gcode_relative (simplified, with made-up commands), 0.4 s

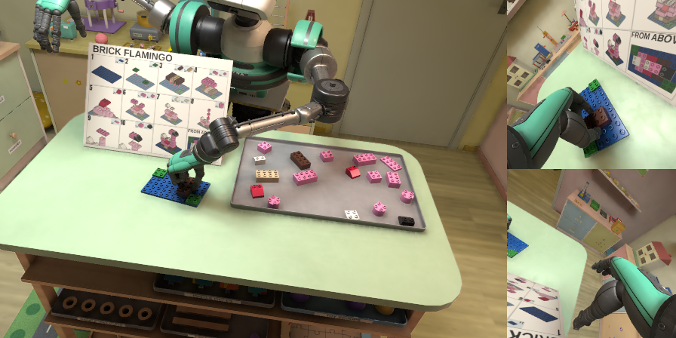R 493 -360 1106, 0 0 -100, 100 0 0, 96, tips 15 -12 123, 21 106 124, 4 106 125, -13 107 122, -28 104 102. L 611 15 825, 1 -1 -100, 0 100 -1, 14, tips 15 -25 124, 15 -65 124, 6 -45 63, -10 -43 56, -22 -42 51. Base. Camera 1286 357 1499, -75 -18 -63, -29 95 7

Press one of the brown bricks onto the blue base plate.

T2 G91 G1 X0.2 Y0.0 Z23.2 A0.0 B0.0 C0.0 S14.9
T2 M100 (thumb) -3.3 33.6 11.8
T2 M100 (index) -5.7 -32.3 13.5
M100 (base) 0.3 -0.1 0.0
